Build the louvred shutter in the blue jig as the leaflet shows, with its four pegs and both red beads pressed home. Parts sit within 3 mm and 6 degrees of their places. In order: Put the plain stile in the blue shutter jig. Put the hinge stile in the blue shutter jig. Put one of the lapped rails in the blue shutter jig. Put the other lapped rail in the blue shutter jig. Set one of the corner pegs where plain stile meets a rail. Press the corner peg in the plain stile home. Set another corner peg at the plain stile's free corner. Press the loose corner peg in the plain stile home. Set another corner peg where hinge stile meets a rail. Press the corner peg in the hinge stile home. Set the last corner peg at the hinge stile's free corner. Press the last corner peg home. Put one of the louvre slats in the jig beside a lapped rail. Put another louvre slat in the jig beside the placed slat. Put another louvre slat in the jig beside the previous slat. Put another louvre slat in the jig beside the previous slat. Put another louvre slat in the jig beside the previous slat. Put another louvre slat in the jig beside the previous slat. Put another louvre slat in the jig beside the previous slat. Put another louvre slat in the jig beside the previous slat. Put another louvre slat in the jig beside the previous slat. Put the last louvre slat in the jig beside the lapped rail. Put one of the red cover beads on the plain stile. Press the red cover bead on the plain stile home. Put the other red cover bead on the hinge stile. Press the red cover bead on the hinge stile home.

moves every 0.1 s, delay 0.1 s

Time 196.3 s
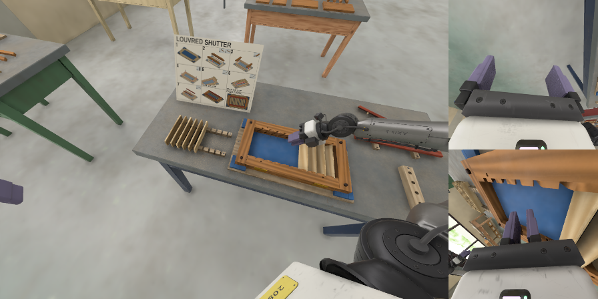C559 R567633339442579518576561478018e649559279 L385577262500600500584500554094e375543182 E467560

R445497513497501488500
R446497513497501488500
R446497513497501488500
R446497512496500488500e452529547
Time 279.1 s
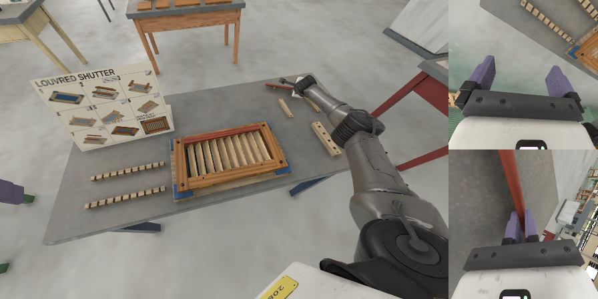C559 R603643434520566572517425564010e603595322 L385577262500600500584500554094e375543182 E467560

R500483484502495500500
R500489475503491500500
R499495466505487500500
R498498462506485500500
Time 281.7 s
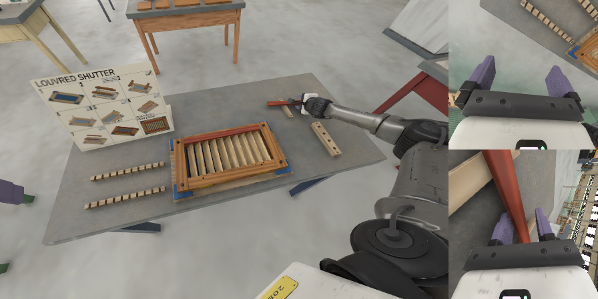C559 R602643409497556583498417556043e633583303 L385577262500600500584500554094e375543182 E467560

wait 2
R500498495
R500496490
R501491484
R501486482
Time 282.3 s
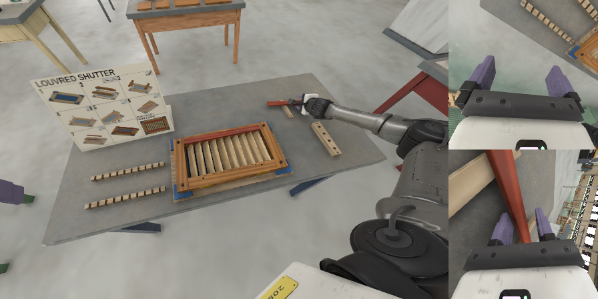C559 R602642407497556583498417556043e634582302 L385577262500600500584500554094e375543182 E467560

R498481482499500500500
R494481485497500500500
R487486492492500500500
R481493499487500499500
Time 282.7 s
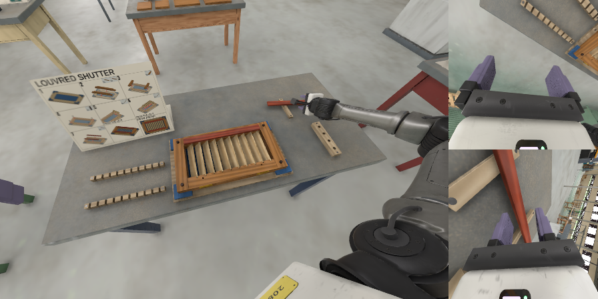C559 R601635400497557582498418557043e638573298 L385577262500600500584500554094e375543182 E467560

R477498504484500499500
R478500505482500499500
R479501505481500499500
R480501504481500499500e479516519
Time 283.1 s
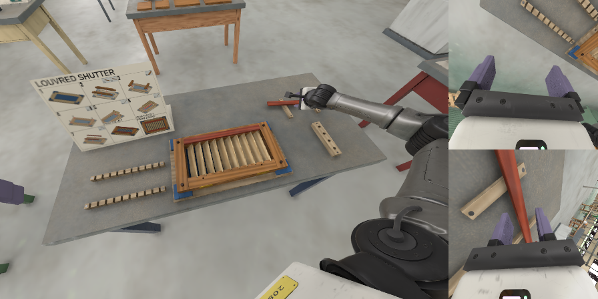C559 R593634401498573568497432573043e635578302 L385577262500600500584500554094e375543182 E467560

R479501505482500500500e476513521
R480501505482500499500
R480501505481500499500
R480500504481500499500
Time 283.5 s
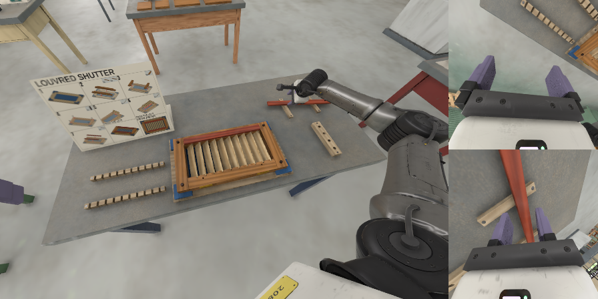C559 R584634403498589546497454589043e625584311 L385577262500600500584500554094e375543182 E467560

R479500504482500499500
R480500504482500499500
R479500505482500499500
R479499506483500499500
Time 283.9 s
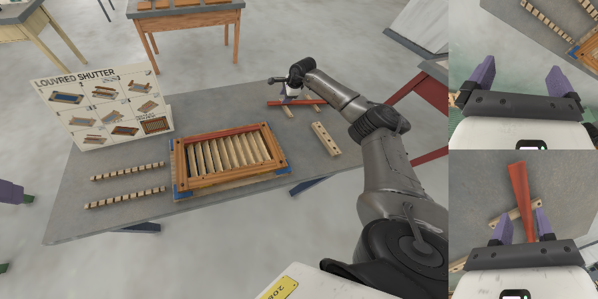C559 R576634405499598520496480598043e609588321 L385577262500600500584500554094e375543182 E467560

R482501507487500499500
R488503507492500499500
R495503504
hold
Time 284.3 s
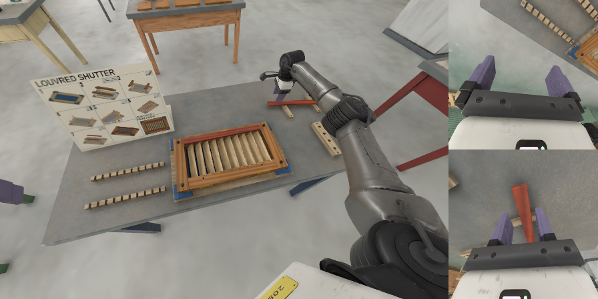C559 R568634407500600501496499600043e591587328 L385577262500600500584500554094e375543182 E467560

hold
hold
hold
hold
hold
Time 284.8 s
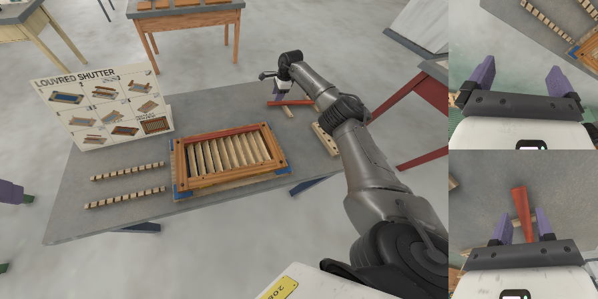C559 R568634408500600500496500600043e590587329 L385577262500600500584500554094e375543182 E467560

R506501500
R513502500
R526504501
R537506502
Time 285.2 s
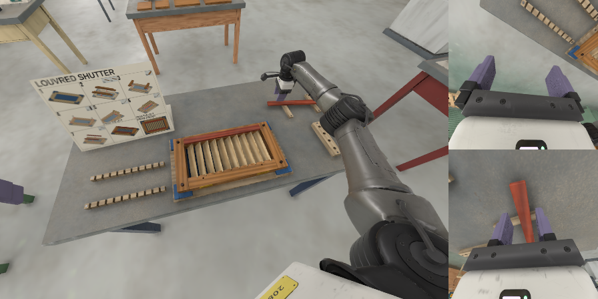C559 R571635408500600500496500600043e591587328 L385577262500600500584500554094e375543182 E467560

R546508502
R548508502
R547507502
R541506502
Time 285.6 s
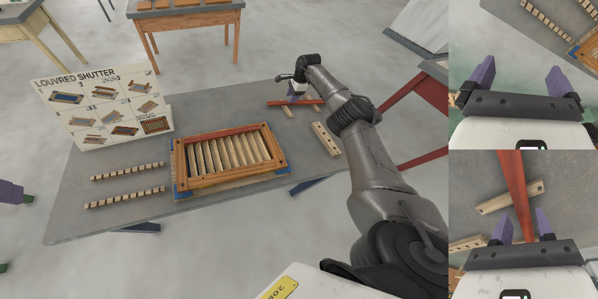C559 R591638408500600500496500600043e596587327 L385577262500600500584500554094e375543182 E467560

R530505501
R518504501
R508502500
hold
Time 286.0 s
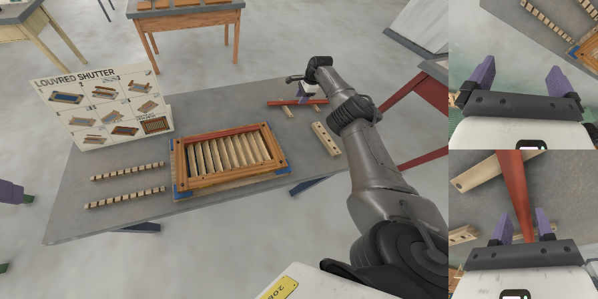C559 R602640409500600500496500600043e595585327 L385577262500600500584500554094e375543182 E467560

R501500500
hold
hold
hold
hold
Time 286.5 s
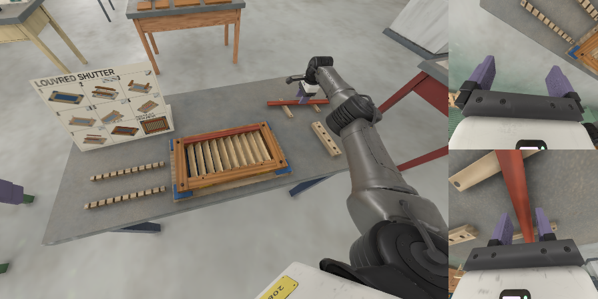C559 R602640409500600500496500600043e595585328 L385577262500600500584500554094e375543182 E467560

hold
R499500501
hold
hold
hold
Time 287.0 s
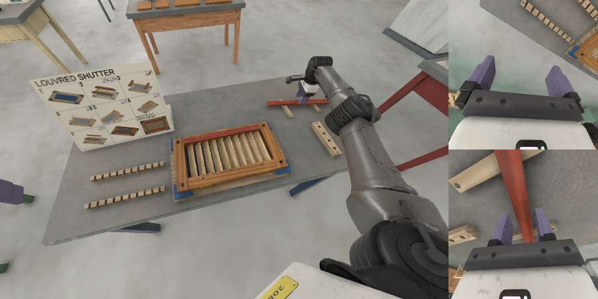C559 R602640409500600500496500600043e594585328 L385577262500600500584500554094e375543182 E467560

R501505499
R501510499
R500513499499500500500
R500512500
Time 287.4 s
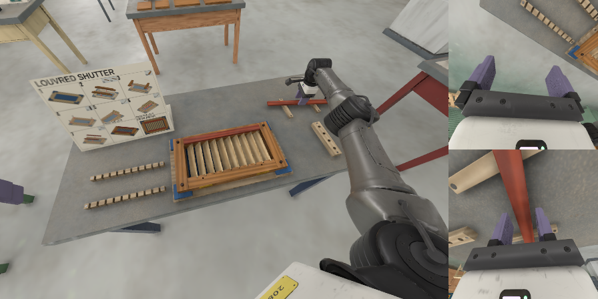C559 R602643409500600500496500600043e594586328 L385577262500600500584500554094e375543182 E467560

R499508500
hold
hold
R500500500500500500474
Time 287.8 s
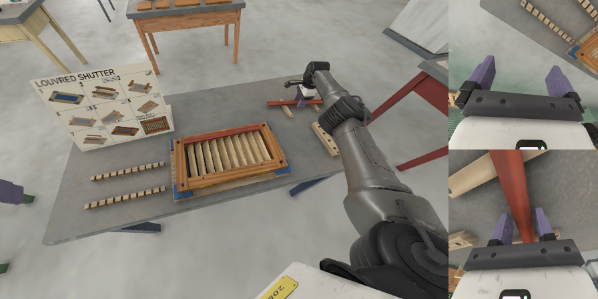C559 R602646409500600500496500600043e590587329 L385577262500600500584500554094e375543182 E467560

hold
hold
hold
hold
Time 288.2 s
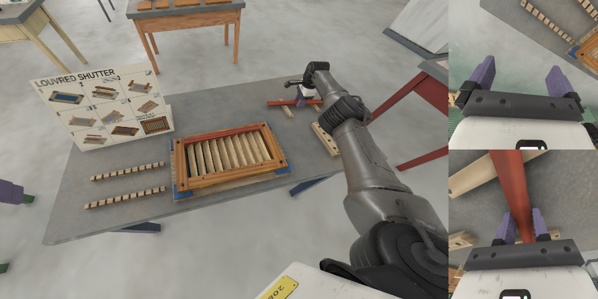C559 R602646409500600500496500600029e590587329 L385577262500600500584500554094e375543182 E467560

hold
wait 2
R500492500
R498484499
R494478494
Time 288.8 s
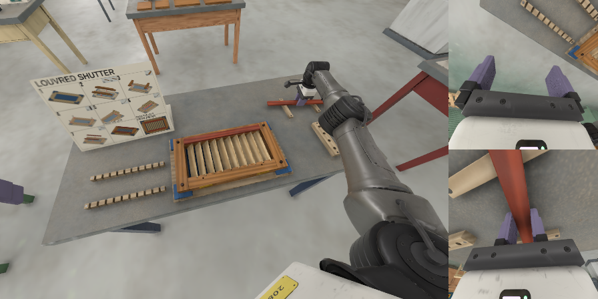C559 R602645409500600500496500600027e591587329 L385577262500600500584500554094e375543182 E467560

R489477487
R482479480
R474483472500499501500
R468487465500498501500
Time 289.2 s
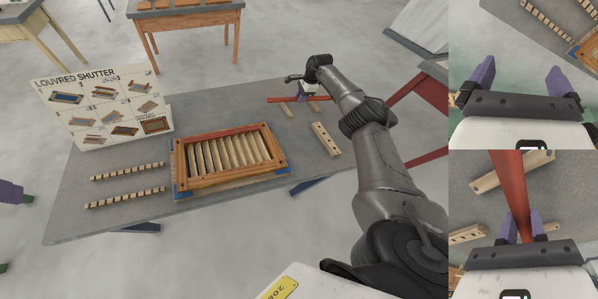C559 R597636404501600500496500600027e606586323 L385577262500600500584500554094e375543182 E467560

R465491460
R462494457499498500500
R460495457499497501500
R459496457499497501500
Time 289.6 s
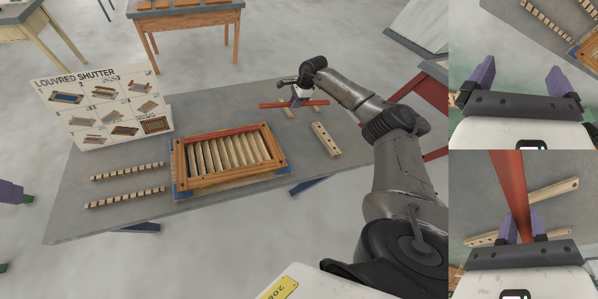C559 R583631388501600501493499600027e619584315 L385577262500600500584500554094e375543182 E467560

R460496457499498501500
R460496457500498500500
R460496457500497500500
R460496457499497501500
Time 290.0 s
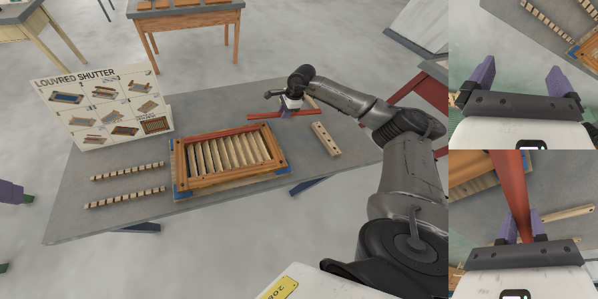C559 R566630370501600501490499599027e623583312 L385577262500600500584500554094e375543182 E467560

R460496457499497501500
R460495457
R460496457500497500500
R460496458499497500500
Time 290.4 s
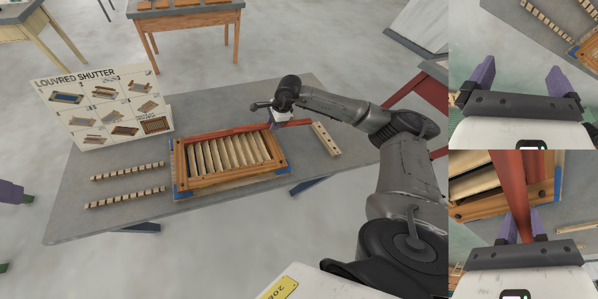C559 R550628352500600500486500599027e621585313 L385577262500600500584500554094e375543182 E467560

R459496458499497501500
R459496457499497501500
R460496457500497500500
R460497457500498500500
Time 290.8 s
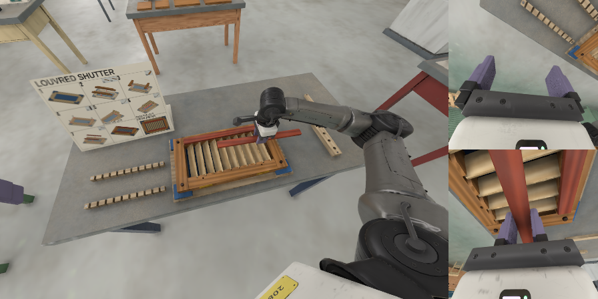C559 R533626334500600500481500598027e612590318 L385577262500600500584500554094e375543182 E467560

R460499458500498500500e460514515
R461503459499498500500e457508515
R465510462e460509512
R470516467500499501500e466508508
